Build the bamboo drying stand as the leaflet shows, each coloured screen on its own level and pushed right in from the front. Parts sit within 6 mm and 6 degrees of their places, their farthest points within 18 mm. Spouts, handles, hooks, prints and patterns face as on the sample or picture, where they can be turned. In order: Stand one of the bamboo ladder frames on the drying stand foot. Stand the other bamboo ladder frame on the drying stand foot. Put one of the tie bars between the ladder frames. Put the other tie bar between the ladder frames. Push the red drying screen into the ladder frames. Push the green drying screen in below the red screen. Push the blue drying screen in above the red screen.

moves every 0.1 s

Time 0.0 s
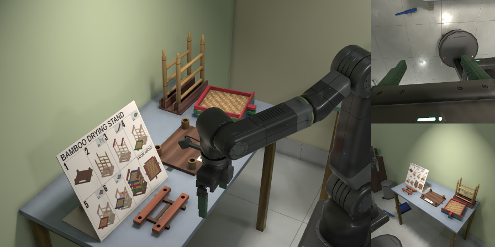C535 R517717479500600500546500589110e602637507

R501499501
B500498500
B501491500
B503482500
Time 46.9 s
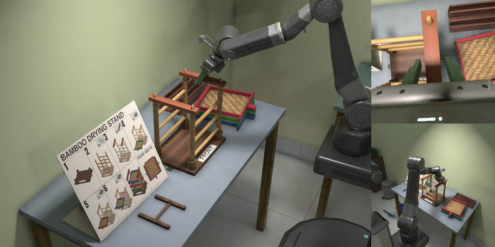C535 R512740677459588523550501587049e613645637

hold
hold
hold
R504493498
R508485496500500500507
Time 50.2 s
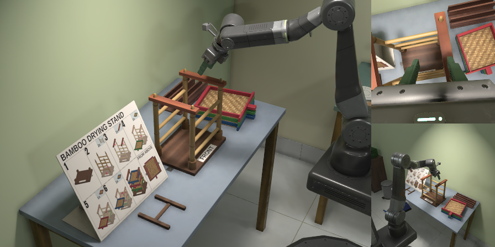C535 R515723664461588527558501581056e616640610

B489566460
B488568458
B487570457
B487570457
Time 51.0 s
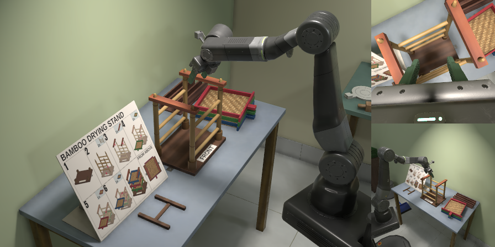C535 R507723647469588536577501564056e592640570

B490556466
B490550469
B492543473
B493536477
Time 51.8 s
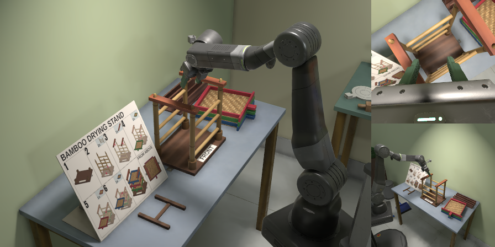C535 R501723639474588540585501553056e574640551

hold
hold
hold
hold
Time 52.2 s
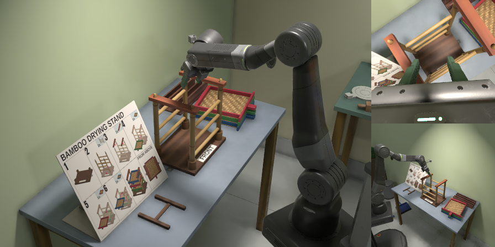C535 R501723639474588540585501553056e574640551

hold
hold
R506499505500499500500
R513499512500498500500
R522498522501497501500
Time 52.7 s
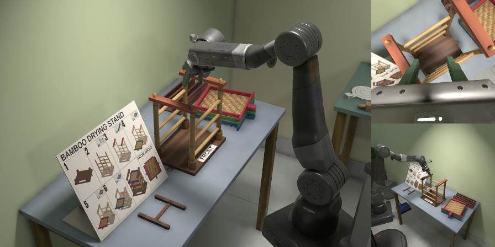C535 R503723642474588539584501554056e575641552

R529498530501496501500
R535499536501494501500
R537500538501494501500
R537501539501494501500
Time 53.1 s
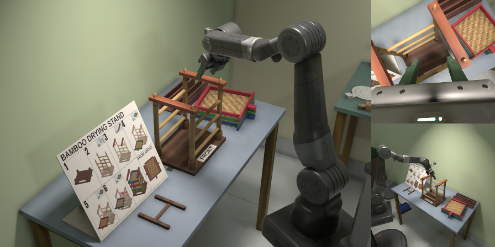C535 R517723657469587538580502561056e578641558

R537502538501494501500
R537506538501493501500
R536510536501493501500
R535516534502493501500
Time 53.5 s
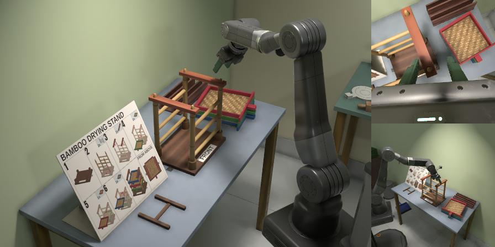C535 R533726673464586536573502568056e581644569

R534522532502492501500
R533528529502491501500
R531533525502491501500
R530536522502492501500
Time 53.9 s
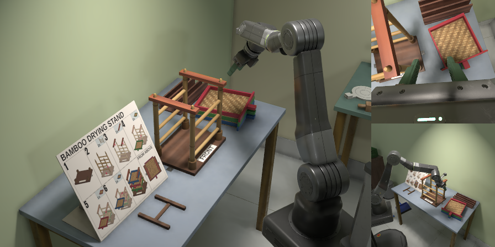C535 R547737687458584533564502577056e584650582

R528538521501492501500
R527539520501492501500
R526540519502492501500
R526541518502492501500
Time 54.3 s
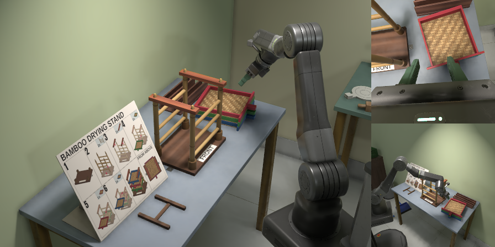C535 R559755696452583529554501584056e589660597

R525541518501492501500
R525542517501492501500
R524542517502493501500
R522541516502493501500
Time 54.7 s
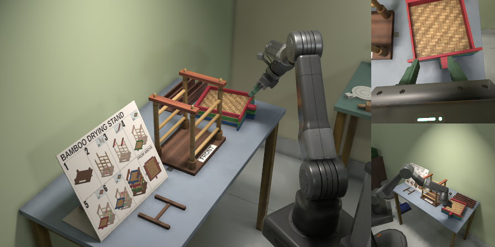C535 R569773704448582524543501590056e594673612

R518537514501494501500
R512529510501495501500
R506519506
R502509502501499500500
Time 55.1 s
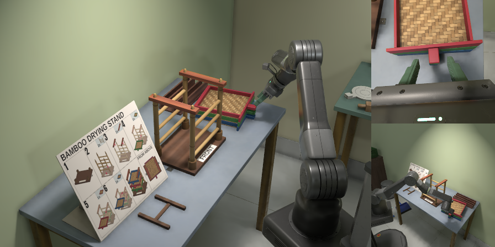C535 R575787709445581521536500593056e598684620

hold
R500499499500500500500
hold
hold
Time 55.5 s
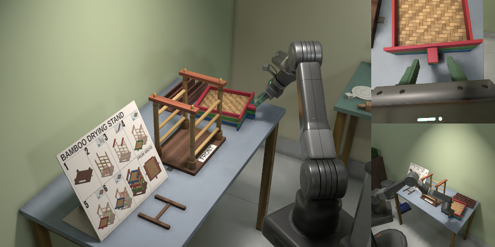C535 R575787710445581521536500593056e598685621

hold
hold
hold
R499498499
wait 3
R496504499
R493509501
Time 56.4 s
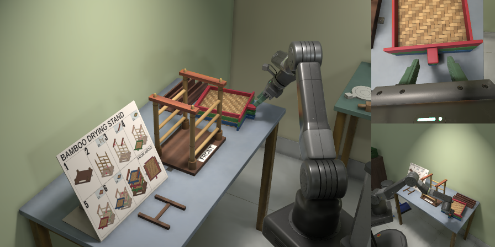C535 R575788710445581521536500593056e598686621

R489514503
R487517504500500500460
R488516503500500500460
R491510501500500500460
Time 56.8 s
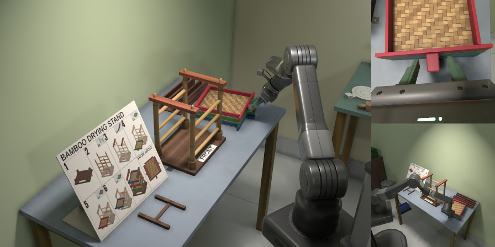C535 R570795712445581521536500593050e595691624

R496504500501500500460
R499500499501500500472
hold
R499500499
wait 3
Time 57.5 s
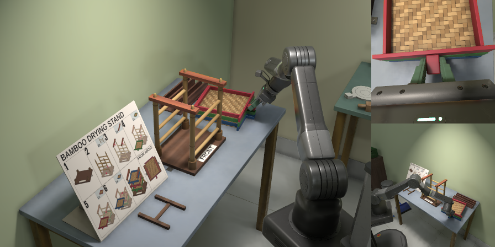C535 R569796712445581521536500593026e594692625

R500492499
R500484499
R501475498
R505473494
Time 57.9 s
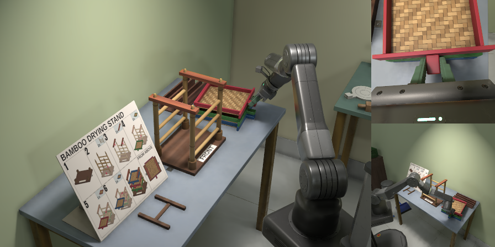C535 R569790711446581521536500593026e594688623

R516478486501501502500
R526485477500502502500
R534489470500503501500
R536489465500503501500
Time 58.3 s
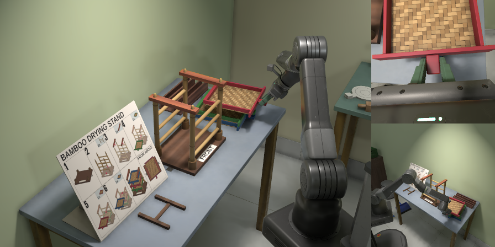C535 R581784701446581523539500592026e600678616

R536489462500503501500
R535490460500503500500
R532490458500503500500
R530490456501503501500
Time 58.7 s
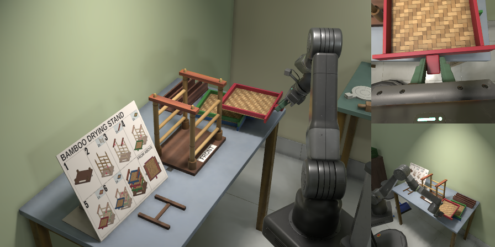C535 R596780684447581526543500590026e608667606

R526489454501503501500
R522489452500502501500
R515488450500502501500
R509488449500502501500
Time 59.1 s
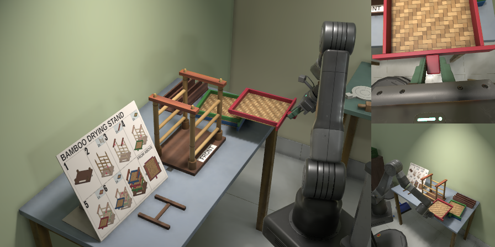C535 R605776664448580528547500588026e613656594

R501487448
R494488448500501501500
R486489449
R479489451
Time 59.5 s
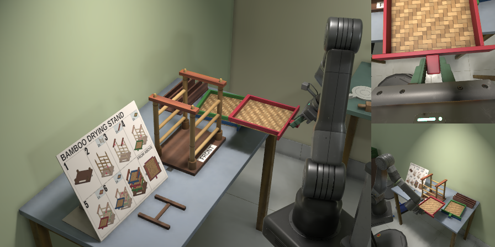C535 R601771642448581529548500588026e612647578

R473490454
R470492456
R467494457500500501500
R466495458
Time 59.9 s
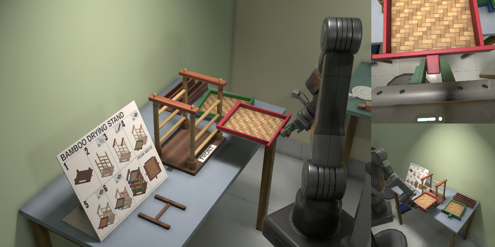C535 R590769625449581529549500587026e605640563

R466496461
R469497465500500501500
R477499474
R485499483
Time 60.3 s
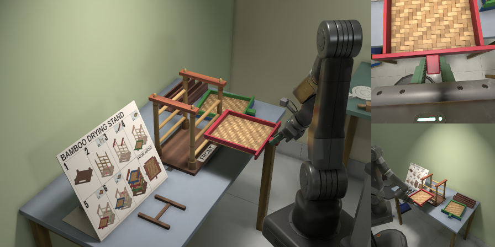C535 R577768610449581529549500587026e601637551

R493499492
hold
R499499500501501501500
hold
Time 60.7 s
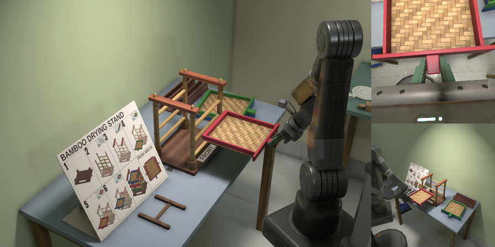C535 R576768609449581529550500587026e600636549

hold
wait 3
R500499501
hold
hold
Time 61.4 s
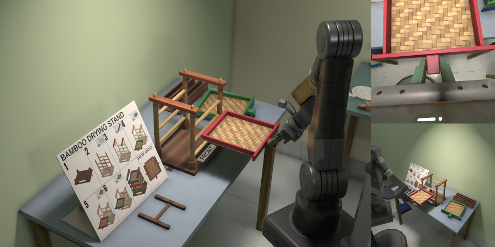C535 R576768609449581529550500587026e600637550

hold
R493497503501500502500
R486496506500500502500
R480497510
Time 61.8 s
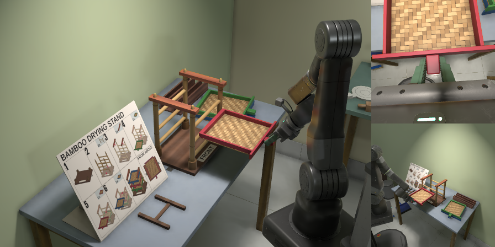C535 R572768611448581529550501587026e600637550

R476499512
R470499516
R464499520
R461499522
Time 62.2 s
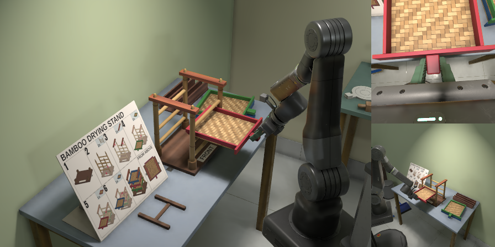C535 R558768619449581529550501587026e595638555

R461500521
R461499521
R462499522
R464499521
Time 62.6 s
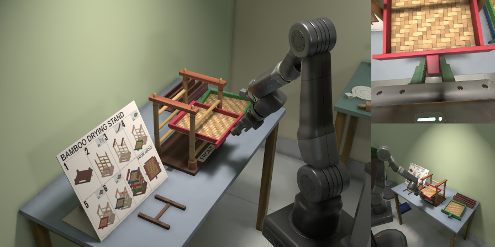C535 R541769628449581529550501587026e586641562

R466500519
R471501516
R476501513
R482501509
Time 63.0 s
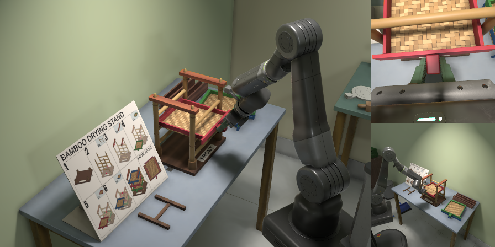C535 R529770635449581529550501587026e578644568

R487500506
R494499503
hold
hold
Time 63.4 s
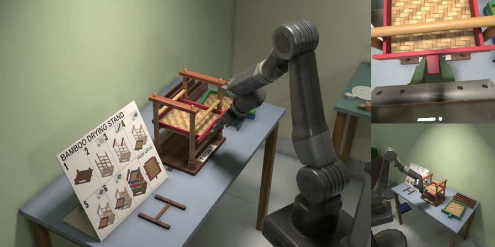C535 R527770636448581529550501587026e576646569

hold
hold
R500498499
hold
R501497499
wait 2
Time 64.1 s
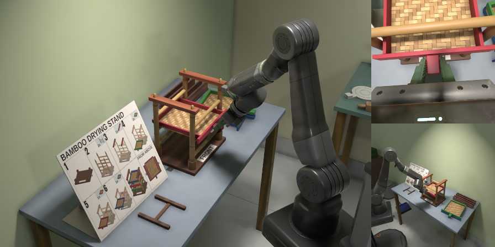C535 R527770636448581529550501587026e576645569

R500498499
hold
R500499499500500500520
hold
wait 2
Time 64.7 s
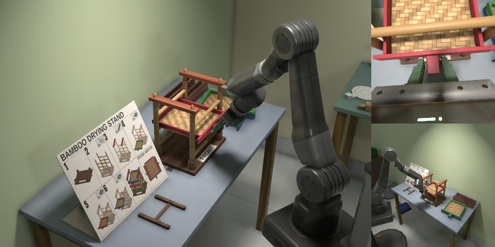C535 R527770636449581529550501587045e576645569

hold
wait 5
R501500499
hold
hold
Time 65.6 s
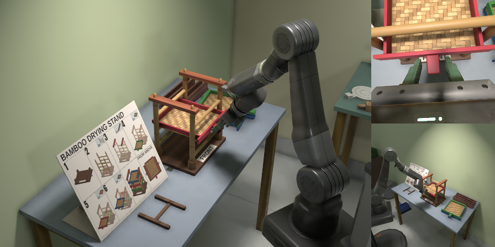C535 R527770636448581529550501587046e576646569

hold
R505493497
R509486495500500500509
R514483496
R519485500
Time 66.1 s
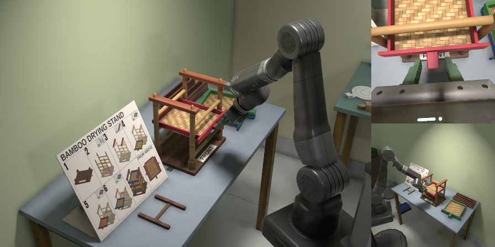C535 R530767635448581529550501587046e580643565

R527490512501499501500
R533496524501498501500
R537502532
R538504536500499501500
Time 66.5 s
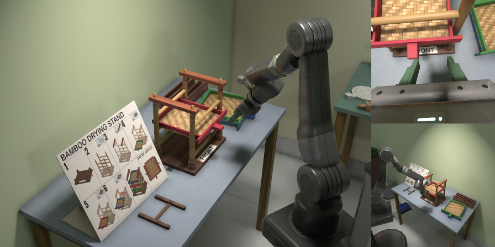C535 R544764644447580528548501588055e586644569

R536506538501498501500
R534508540
R529513541501498500500
R524517543501498501500
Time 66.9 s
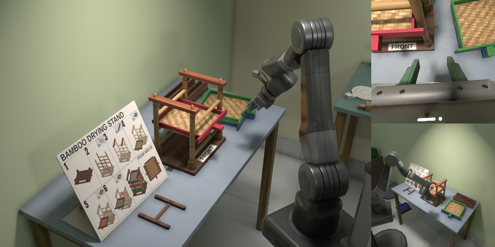C535 R558768662445579527545501589055e591650584

R519521544501498501500
R515523544501497501500
R513524544501497501500
R514524543501498501500
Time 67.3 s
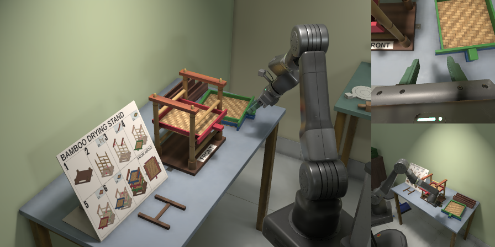C535 R565776679443578526542501591055e595663602

R516524543501498501500
R518523542501498501500
R519521540502499501500
R518518536502499501500
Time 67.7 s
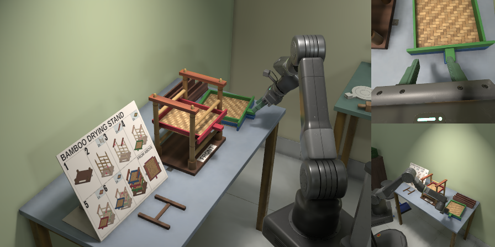C535 R573788700441577524538500592055e599679617

R512515526501499500500
R506511517
R502505507501500500500
hold
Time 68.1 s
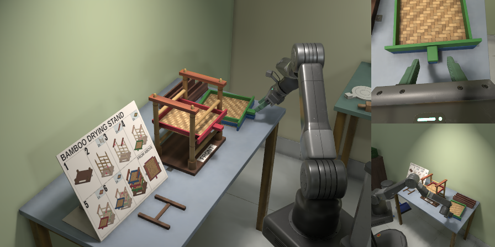C535 R577793709440576524537500593055e601688623

hold
R500498499500500500500
hold
hold
